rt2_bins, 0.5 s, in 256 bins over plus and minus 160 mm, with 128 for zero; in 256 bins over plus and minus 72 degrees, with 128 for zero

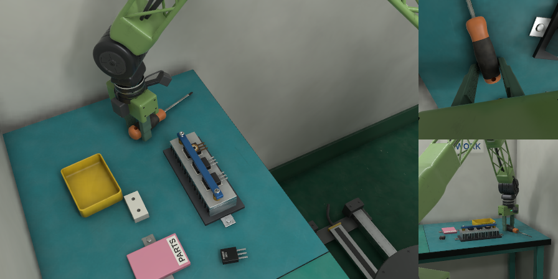R 906 -101 3, 0 0 -100, -84 54 0, 42. Base. Camera 625 533 769, 12 -64 -76, -99 -17 -1

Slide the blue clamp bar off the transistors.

0 122 130 199 124 128 133 179 128 128 128
